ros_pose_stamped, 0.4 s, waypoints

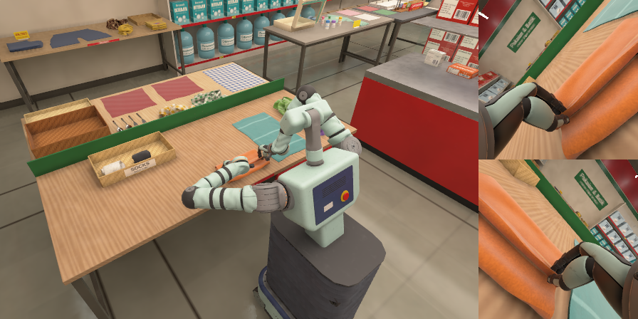R 534 -87 783, 21 0 -98, 98 0 21, 5, tips 12 30 104, 17 47 106, 4 48 106. L 536 139 784, 21 0 -98, -98 0 -21, 5, tips 13 -30 104, 18 -46 106, 4 -48 105. Base. Camera -413 749 1814, 62 -45 -64, -58 -81 0
right_pose: {position: {x: 0.5340, y: -0.0868, z: 0.7827}, orientation: {x: 0.705, y: 0.702, z: 0.074, w: 0.076}}
right_gripper: {position: 0.0047}
right_thumb: {thumb_x: 0.0124, thumb_y: 0.0303, thumb_z: 0.1044}
right_index: {index_x: 0.0172, index_y: 0.0470, index_z: 0.1059}
right_middle: {middle_x: 0.0042, middle_y: 0.0482, middle_z: 0.1055}
left_pose: {position: {x: 0.5356, y: 0.1392, z: 0.7837}, orientation: {x: -0.704, y: 0.703, z: -0.075, w: 0.075}}
left_gripper: {position: 0.0047}
left_thumb: {thumb_x: 0.0129, thumb_y: -0.0299, thumb_z: 0.1043}
left_index: {index_x: 0.0175, index_y: -0.0464, index_z: 0.1059}
left_middle: {middle_x: 0.0044, middle_y: -0.0481, middle_z: 0.1054}
base: {forward: 0.0000, left: 0.0000, turn_left: 0.000}

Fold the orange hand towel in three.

right_pose: {position: {x: 0.5297, y: -0.0875, z: 0.7820}, orientation: {x: 0.705, y: 0.705, z: 0.055, w: 0.054}}
right_gripper: {position: 0.0254}
right_thumb: {thumb_x: 0.0126, thumb_y: 0.0203, thumb_z: 0.1045}
right_index: {index_x: 0.0178, index_y: 0.0584, index_z: 0.1055}
right_middle: {middle_x: 0.0033, middle_y: 0.0585, middle_z: 0.1058}
left_pose: {position: {x: 0.5310, y: 0.1386, z: 0.7825}, orientation: {x: -0.705, y: 0.705, z: -0.057, w: 0.057}}
left_gripper: {position: 0.0259}
left_thumb: {thumb_x: 0.0130, thumb_y: -0.0195, thumb_z: 0.1043}
left_index: {index_x: 0.0176, index_y: -0.0580, index_z: 0.1056}
left_middle: {middle_x: 0.0030, middle_y: -0.0591, middle_z: 0.1045}
base: {forward: 0.0001, left: 0.0000, turn_left: 0.000}
